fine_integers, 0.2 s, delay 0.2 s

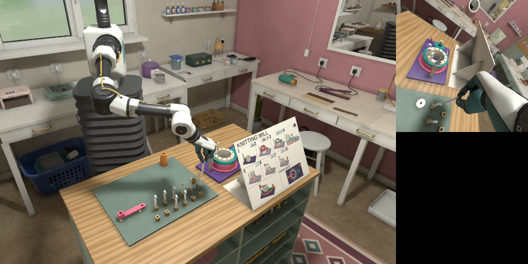R 409 -579 983, 0 -1 -100, 98 19 -1, 0, tips 15 38 124, 17 53 126, 7 45 63, -10 42 57, -21 41 51. Base. Camera 224 -1509 1672, 14 85 -51, 99 -15 2
40877,-57933,98268,19954,24209,-185,0,1493,3821,12436,1701,5334,12596,666,4475,6335,-1017,4166,5656,-2147,4107,5121,0,0,0

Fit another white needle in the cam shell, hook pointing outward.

46666,-51439,99368,23601,20374,104,0,1669,4659,12205,1761,4458,12251,668,4473,6329,-1041,4184,5643,-2103,4107,5115,6,1,-5
